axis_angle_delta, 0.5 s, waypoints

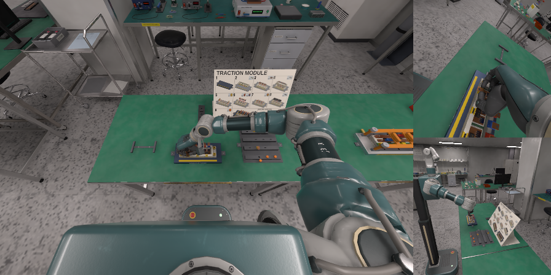R 387 93 46, -14 -6 -99, 2 100 -7, 3, tips 18 33 107, 19 58 108, 7 43 67, -10 41 60, -22 40 54. Base. Head 0 60. Camera 120 -2 690, 50 0 -87, 0 -100 0

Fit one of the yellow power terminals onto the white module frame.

position: -0.1 0.0 -0.3; gripper: 0.0; thumb: 0.0 0.3 -0.1; index: 0.1 -0.4 -0.2; middle: 0.0 0.0 0.0; ring: 0.0 0.0 0.0; little: 0.0 0.0 0.0
base: 0.0 0.0 0.0
